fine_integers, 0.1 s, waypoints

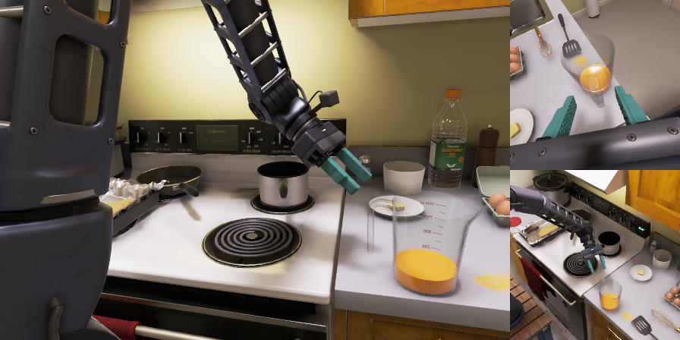R 604 -346 170, -23 -73 -65, -96 29 0, 60. Camera -35 -348 394, 91 28 -30, 27 -96 -5
60411,-34624,16993,14073,-19005,6465,5955

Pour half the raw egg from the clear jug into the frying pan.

60460,-35462,16919,14092,-18981,6545,5955
